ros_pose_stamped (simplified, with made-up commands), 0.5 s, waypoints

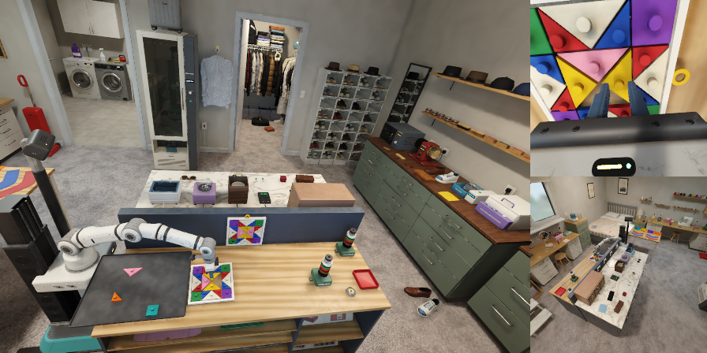R 792 -188 45, 9 0 -100, -3 100 0, 26. Base. Camera 801 -1061 1255, 20 83 -53, 98 -16 13
pose: {position: {x: 0.7919, y: -0.1876, z: 0.0448}, orientation: {x: -0.013, y: 0.999, z: 0.001, w: 0.046}}
gripper: {position: 0.0263}
base: {forward: 0.0000, left: 0.0000, turn_left: 0.000}

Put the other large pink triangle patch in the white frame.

pose: {position: {x: 0.7029, y: -0.1761, z: 0.0807}, orientation: {x: -0.107, y: 0.993, z: 0.016, w: 0.050}}
base: {forward: 0.0006, left: 0.0000, turn_left: 0.000}
